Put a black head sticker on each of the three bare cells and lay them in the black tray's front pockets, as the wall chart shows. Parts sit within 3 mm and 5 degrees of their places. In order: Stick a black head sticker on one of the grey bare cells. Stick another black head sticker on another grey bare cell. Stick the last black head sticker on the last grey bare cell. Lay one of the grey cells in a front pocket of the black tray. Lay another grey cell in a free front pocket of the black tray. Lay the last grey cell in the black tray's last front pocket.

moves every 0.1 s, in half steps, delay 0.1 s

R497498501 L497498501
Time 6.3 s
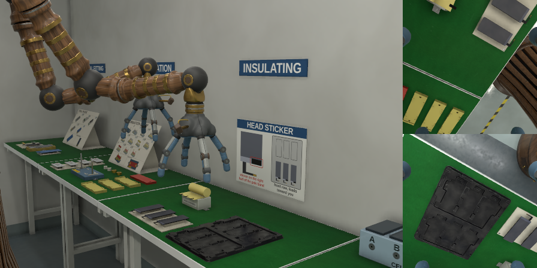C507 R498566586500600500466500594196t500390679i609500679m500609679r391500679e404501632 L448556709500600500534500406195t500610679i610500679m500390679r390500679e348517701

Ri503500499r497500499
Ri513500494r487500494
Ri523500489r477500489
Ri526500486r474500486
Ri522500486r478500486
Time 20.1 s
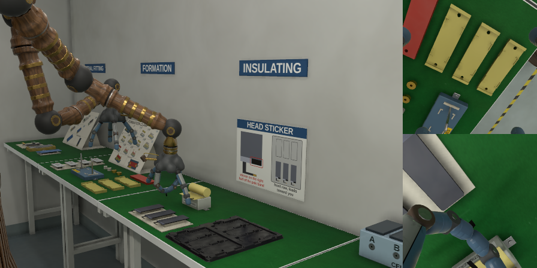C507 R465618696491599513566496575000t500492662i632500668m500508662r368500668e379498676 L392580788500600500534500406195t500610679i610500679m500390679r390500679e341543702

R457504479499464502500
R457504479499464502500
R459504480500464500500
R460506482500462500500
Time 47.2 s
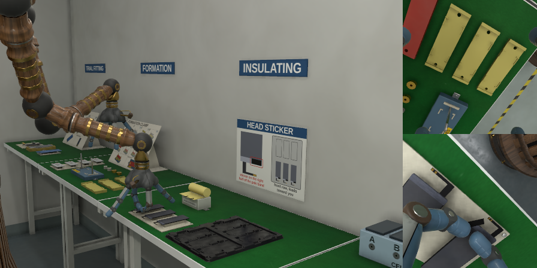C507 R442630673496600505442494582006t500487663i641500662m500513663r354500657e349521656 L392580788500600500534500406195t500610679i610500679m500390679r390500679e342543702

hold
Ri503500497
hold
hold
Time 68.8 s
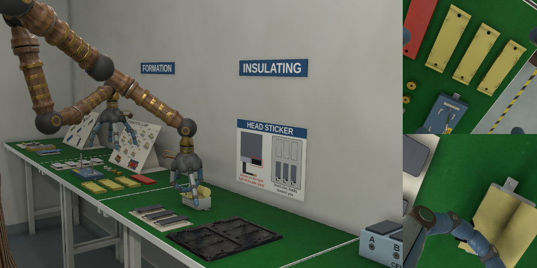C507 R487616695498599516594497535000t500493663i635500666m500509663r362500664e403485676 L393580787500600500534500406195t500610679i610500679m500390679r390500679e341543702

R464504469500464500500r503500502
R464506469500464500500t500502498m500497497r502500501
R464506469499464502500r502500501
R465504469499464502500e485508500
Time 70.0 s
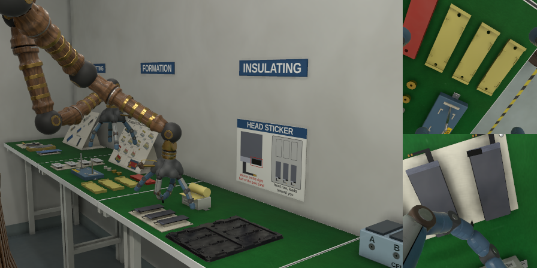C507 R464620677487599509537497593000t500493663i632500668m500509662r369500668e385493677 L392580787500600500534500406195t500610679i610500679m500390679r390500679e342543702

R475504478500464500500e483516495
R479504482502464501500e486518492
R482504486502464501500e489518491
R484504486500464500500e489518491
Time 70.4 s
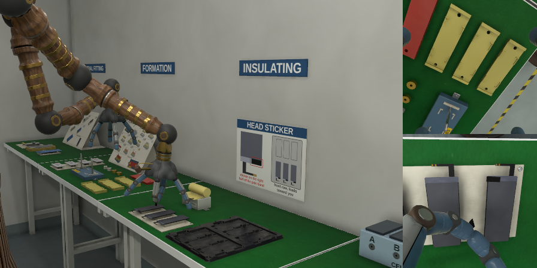C507 R458621673484599505510496599000t500493663i632500668m500509662r369500668e380497676 L392580788500600500534500406195t500610679i610500679m500390679r390500679e342543702

R484504486500464500500e487518490
R482504486500464500500e485518489
R482504486502464501500e484516491
R482504486502462501500
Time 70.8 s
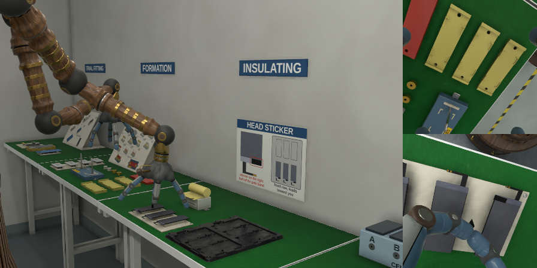C507 R455622670484599501482496598000t500493663i632500668m500509662r369500668e376501675 L392580788500600500534500406195t500610679i610500679m500390679r390500679e342543702

R483504484500464500500
R482502486500464500500
R484504486502466501500
R486504487502468501500e486512492
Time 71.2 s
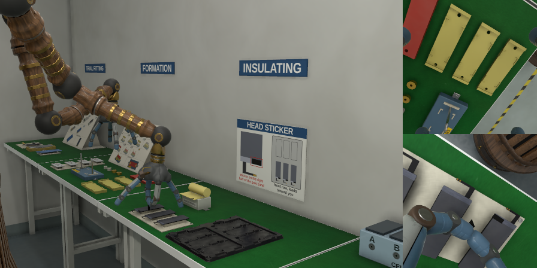C507 R451623667484599497455495589000t500493663i632500668m500509662r369500668e370505672 L392580788500600500534500406195t500610679i610500679m500390679r390500679e342543702

R490508489500478500500
R492510494500488500500
hold
hold
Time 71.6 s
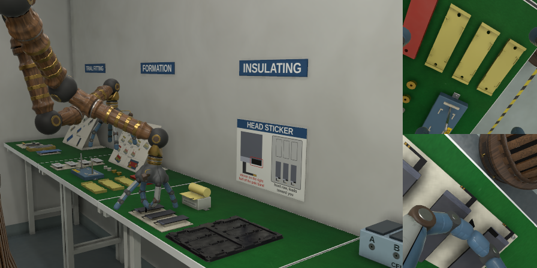C507 R449625666484599495443495582000t500493663i632500668m500509662r369500668e368507671 L392580788500600500534500406195t500610679i610500679m500390679r390500679e342543702

R499498497
hold
hold
Rt500501498
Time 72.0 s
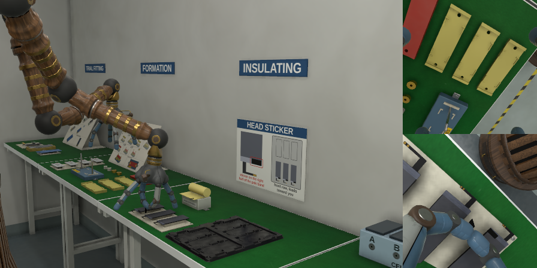C507 R450625666484599495443495582000t500493663i632500668m500509662r369500668e368507671 L392580788500600500534500406195t500610679i610500679m500390679r390500679e342543702

hold
hold
Rt500501499
hold
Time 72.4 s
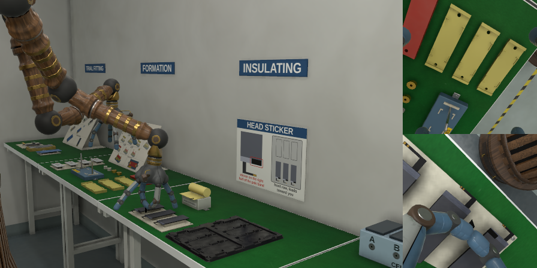C507 R450625666484599495443495582000t500492662i632500668m500509662r369500668e368507671 L392580788500600500534500406195t500610679i610500679m500390679r390500679e342543702

R499500497
R501504498501498498500
R502508496
R501508494503500497500
R503506488505502498500
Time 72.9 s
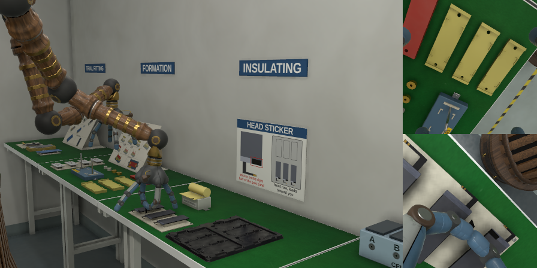C507 R450626666485599495442495581000t500492662i632500668m500509662r369500668e368508670 L392580788500600500534500406195t500610679i610500679m500390679r390500679e342543702

R506502485507500499500
R508500482507500499500
R508498477506500496500
R507498475507500494500m500499499r499500500
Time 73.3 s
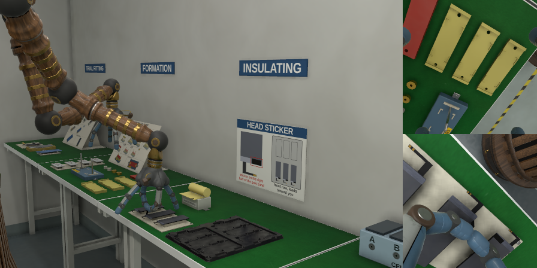C507 R452627663486599500442492581000t500492662i632500668m500509662r369500668e369509669 L392580787500600500534500406195t500610679i610500679m500390679r390500679e342543702

R503498477505500493500t500498500i505500497m500501499r494500496
R500500485t500494501i511500492m500505501r489500492
R499500493501500498500t500493501i513500490m500506501r487500490e504496502
hold
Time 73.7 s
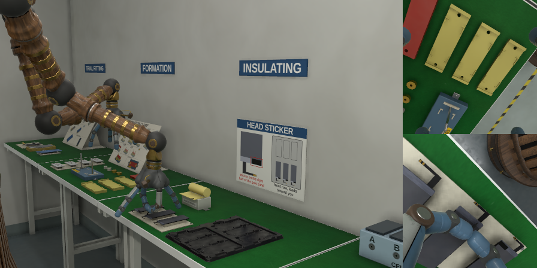C507 R453627659490599503442492581003t500489662i639500663m500511662r362500664e368509668 L392580787500600500534500406195t500610679i610500679m500390679r390500679e342543702

R499498497t500498500m500502500
hold
Rt500501500
hold
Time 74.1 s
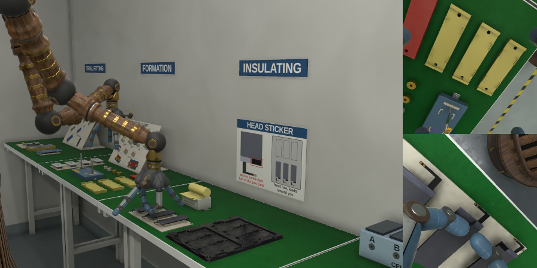C507 R453627659490599503442492581010t500485663i646500658m500514663r354500658e368509669 L392580788500600500534500406195t500610679i610500679m500390679r390500679e342543702

hold
Rt500501500m500499500
hold
hold
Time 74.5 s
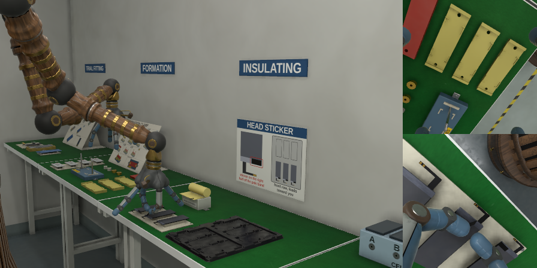C507 R453627659490599503442492581008t500486663i646500658m500514663r354500658e368509669 L392580788500600500534500406195t500610679i610500679m500390679r390500679e342543702

hold
hold
hold
hold
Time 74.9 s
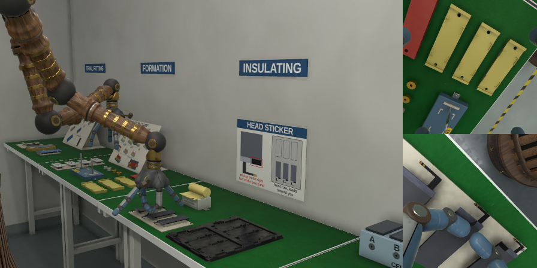C507 R453627659490599503442492581007t500487663i646500658m500514663r354500658e368509669 L392580787500600500534500406195t500610679i610500679m500390679r390500679e342543702

hold
hold
hold
hold
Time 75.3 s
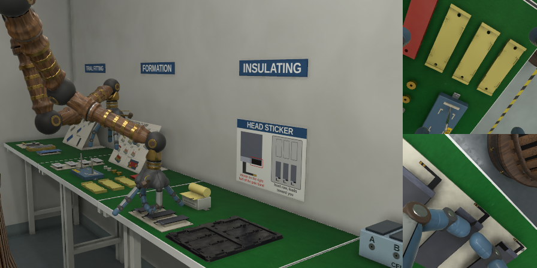C507 R453627659490599503442492581007t500487663i646500658m500514663r354500658e368509669 L392580788500600500534500406195t500610679i610500679m500390679r390500679e342543702

hold
hold
hold
hold
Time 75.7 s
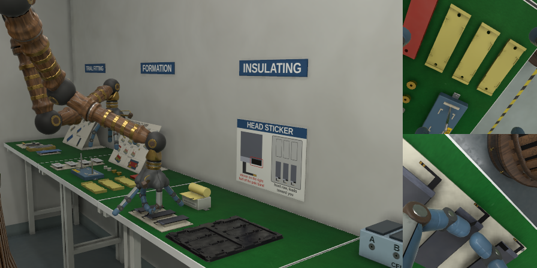C507 R453627659490599503442492581007t500487663i646500658m500514663r354500658e368509669 L392580788500600500534500406195t500610679i610500679m500390679r390500679e342543702

hold
hold
hold
hold
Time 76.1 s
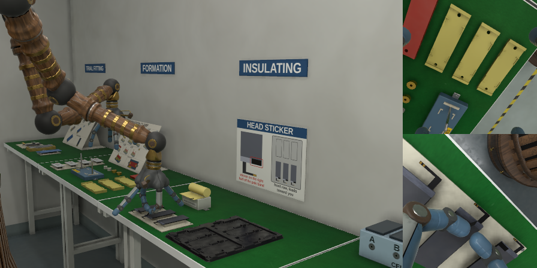C507 R453627659490599503442492581007t500487663i646500658m500514663r354500658e368509669 L392580788500600500534500406195t500610679i610500679m500390679r390500679e342543702

hold
hold
hold
hold
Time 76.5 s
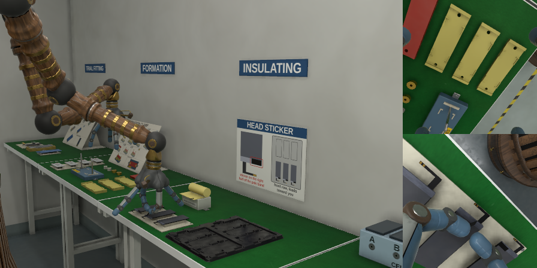C507 R453627659490599503442492581007t500487663i646500658m500514663r354500658e368509669 L392580788500600500534500406195t500610679i610500679m500390679r390500679e342543702

hold
hold
hold
hold
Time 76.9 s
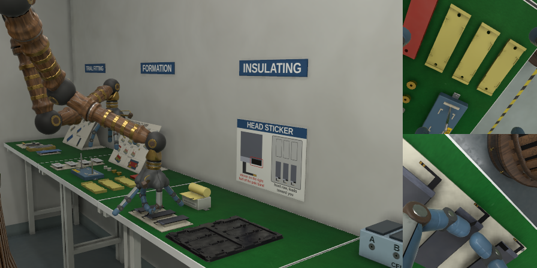C507 R453627659490599503442492581007t500487663i646500658m500514663r354500658e368509669 L392580788500600500534500406195t500610679i610500679m500390679r390500679e342543702

hold
hold
hold
hold
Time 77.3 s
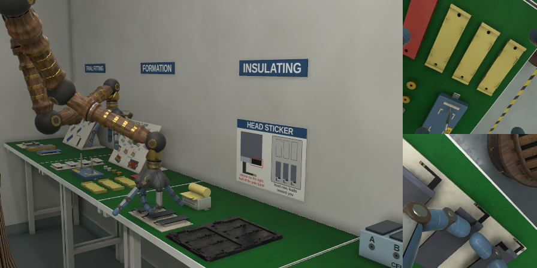C507 R453627659490599503442492581007t500487663i646500658m500514663r354500658e368509669 L392580788500600500534500406195t500610679i610500679m500390679r390500679e342543702

hold
hold
hold
hold
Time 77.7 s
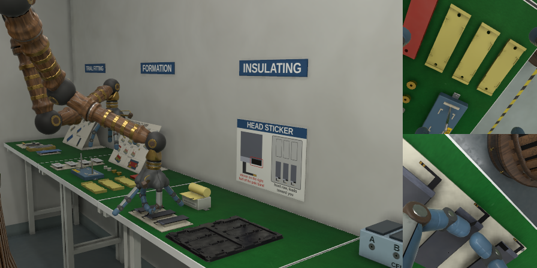C507 R453627659490599503442492581007t500487663i646500658m500514663r354500658e368509669 L392580788500600500534500406195t500610679i610500679m500390679r390500679e342543702

hold
hold
hold
hold
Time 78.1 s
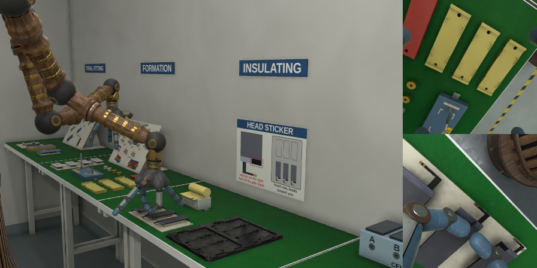C507 R453627659490599503442492581007t500487663i646500658m500514663r354500658e368509669 L392580788500600500534500406195t500610679i610500679m500390679r390500679e342543702

hold
hold
hold
hold
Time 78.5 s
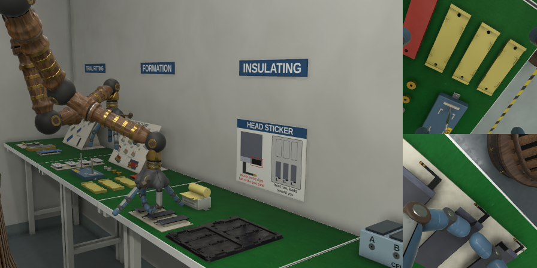C507 R453627659490599503442492581007t500487663i646500658m500514663r354500658e368509669 L392580788500600500534500406195t500610679i610500679m500390679r390500679e342543702

hold
hold
hold
hold
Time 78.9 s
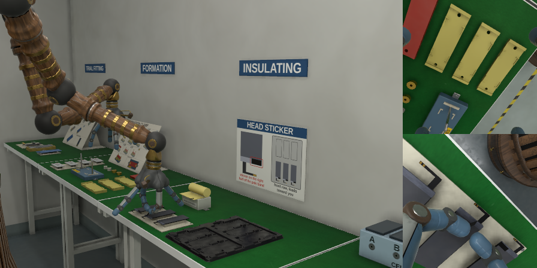C507 R453627659490599503442492581007t500487663i646500658m500514663r354500658e368509669 L392580788500600500534500406195t500610679i610500679m500390679r390500679e342543702

hold
hold
hold
hold
